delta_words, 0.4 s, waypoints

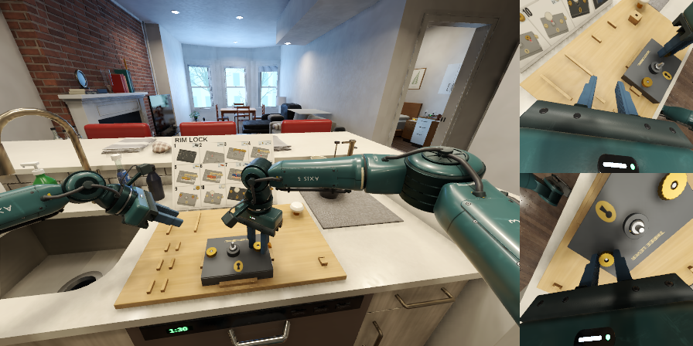R -5 380 370, 0 100 0, -86 0 52, 26. L -233 325 416, 59 69 42, 59 0 -81, 34. Base. Camera 1359, 0 41 91, 100 0 0

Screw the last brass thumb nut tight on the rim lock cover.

R right 1 away 1 cw 51 close 26 L right 0
